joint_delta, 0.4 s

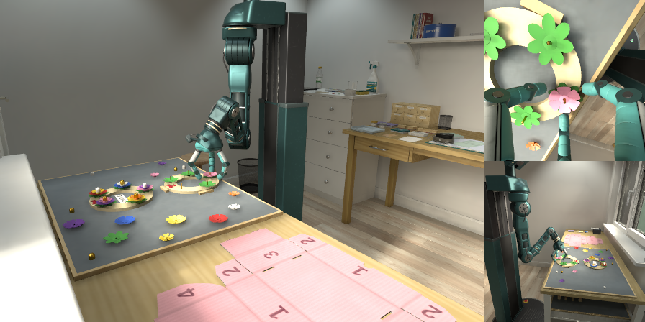R joints -55 -4 138 -31 -103 -144, 280 188 32, 0 1 -100, -100 -6 0, 63, tips 0 -40 147, 35 20 146, -35 20 146. Torso joints 617. Base. Camera 660 1282 416, -40 -87 -28, -91 42 0

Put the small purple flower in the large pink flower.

R513520528495460472499t500501499i500500500m500500500 B500500500
